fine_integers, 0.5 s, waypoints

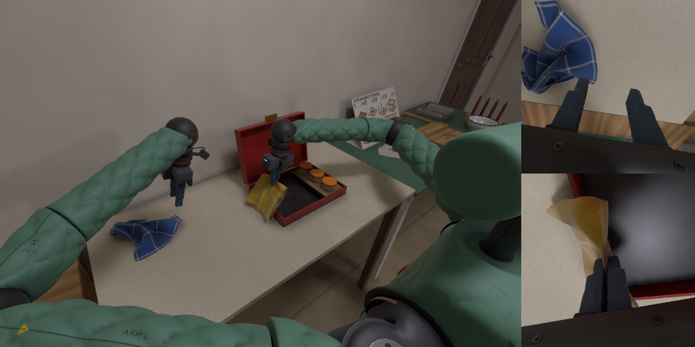R 681 -41 924, 0 15 -99, -1 -99 -15, 2. L 695 325 1013, 1 24 -97, -100 5 0, 42. Base. Camera 57 457 1531, 67 -47 -58, -57 -82 1
68121,-4101,92380,-29946,209,-41,243,69490,32476,101277,-20344,21389,2497,4224,0,0,0

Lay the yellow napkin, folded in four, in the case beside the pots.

68169,-12163,86015,-29356,-87,-93,0,69498,32456,101345,-20337,21385,2493,4224,4,5,3
